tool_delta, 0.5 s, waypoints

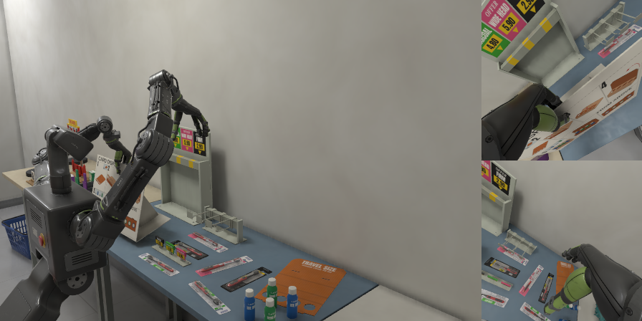R -190 334 1611, 0 100 0, 78 0 63, 96, tips 15 -12 123, 21 106 124, 4 106 125, -13 107 122, -28 104 102. L -550 576 2004, -22 96 -17, -74 -27 -61, 0, tips 16 -40 125, 23 -53 126, 4 -53 124, -12 -51 121, -27 -49 109. Base. Camera 863, 0 26 97, 100 1 0

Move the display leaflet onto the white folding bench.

R500499500 L500502492500500500500t501479492i498514494m500502499r501501500l500501500 B500500500
